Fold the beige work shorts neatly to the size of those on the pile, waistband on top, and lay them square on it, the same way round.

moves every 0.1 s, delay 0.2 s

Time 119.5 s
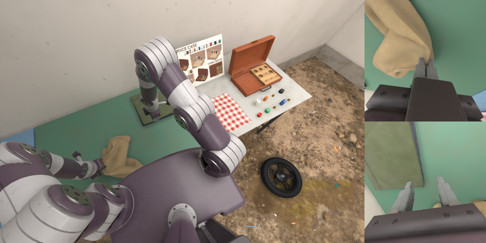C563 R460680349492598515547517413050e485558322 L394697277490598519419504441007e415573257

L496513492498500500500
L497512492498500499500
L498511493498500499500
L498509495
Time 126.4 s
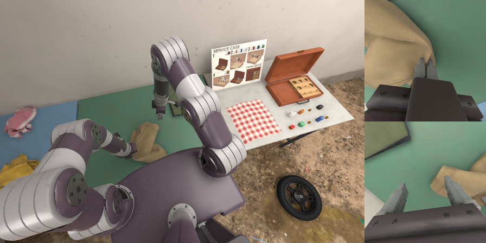C563 R466686358483598509509511401080e492564332 L426708303495599517409503459007e434584278

R496502496500494498500
R495503495500491498500
R493503495500489498500
R492504495500488498500
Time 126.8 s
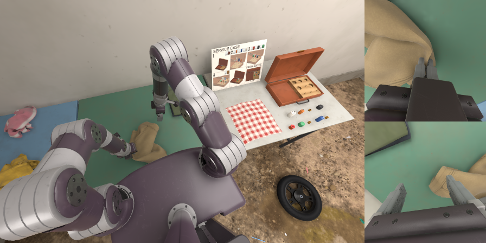C563 R465687357484598507518510402088e490565332 L426708303495599517409503459007e434584278

R492504495501487497500
R491504494501486497500
R490504494500486497500
R490505494500485497500
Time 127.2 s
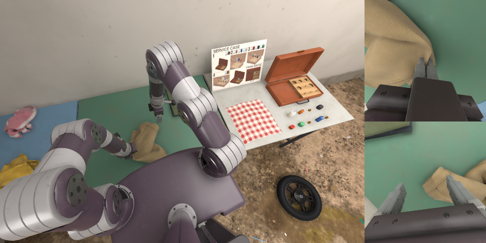C563 R461689355487599505535510407088e487567331 L426708303495599517409503459007e434584278

R491505494500485497500
R490505494500485497500
R490505494500485497500
R490504494501485497500
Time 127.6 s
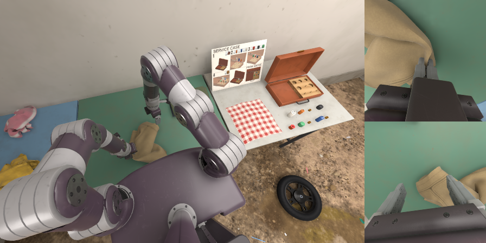C563 R456692352491600502559507419088e482571329 L426708303495599517409503459007e434584278

R490505494500485497500
R491504495500486497500
R492504495500487497500
R492504495500488498500
